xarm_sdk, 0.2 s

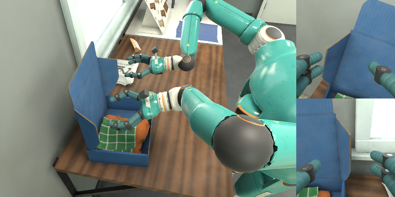R 595 -160 255, 98 1 -17, 1 -100 1, 77, tips 0 -48 145, 12 47 147, -12 47 147. L 603 125 300, 96 11 -26, 17 -96 23, 72, tips 0 45 145, 12 -44 147, -12 -44 146. Base. Camera 465 564 825, 5 -69 -72, -100 -8 1
right.set_servo_cartesian([595.4, -159.7, 255.3, 176.6, -80.0, 4.1])
right.set_gripper_position(522)
right.move_thumb(0.0, -48.0, 145.3)
right.move_index(11.5, 46.5, 147.0)
right.move_middle(-11.5, 46.6, 146.8)
left.set_servo_cartesian([603.5, 125.1, 300.2, 137.7, -69.7, 50.8])
left.set_gripper_position(483)
left.move_thumb(0.0, 44.6, 145.3)
left.move_index(11.5, -44.3, 146.6)
left.move_middle(-11.5, -43.9, 146.5)
base.move(0.0, 0.0, 0.0)

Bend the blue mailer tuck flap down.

right.set_servo_cartesian([595.4, -159.7, 255.2, 176.6, -80.0, 4.1])
right.set_gripper_position(524)
right.move_thumb(0.0, -48.3, 145.3)
right.move_index(11.5, 46.9, 147.0)
right.move_middle(-11.5, 47.0, 146.8)
left.set_servo_cartesian([605.1, 116.4, 315.7, 133.4, -63.9, 57.3])
left.set_gripper_position(475)
left.move_thumb(0.0, 44.1, 145.3)
left.move_index(11.5, -43.6, 146.6)
left.move_middle(-11.5, -43.5, 146.5)
base.move(-0.1, 0.1, 0.0)
